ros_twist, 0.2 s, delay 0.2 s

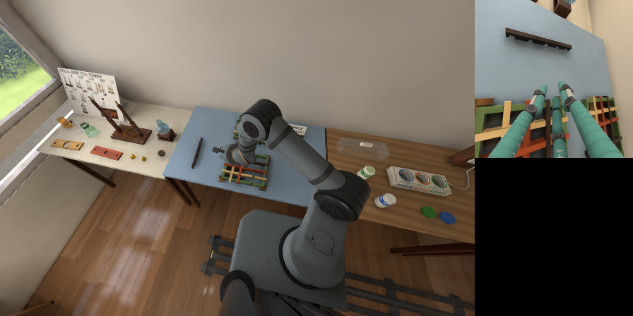R 488 376 69, 43 49 -75, 49 57 66, 29. Base. Camera 5 183 876, 50 11 -86, 22 -98 0

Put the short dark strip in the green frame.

twist: {linear: {x: -0.020, y: 0.184, z: 0.001}, angular: {x: 0.04, y: -0.04, z: -1.21}}
gripper: {position: 0.030}
cmd_vel: {linear: {x: 0.000, y: 0.000}, angular: {z: 0.00}}
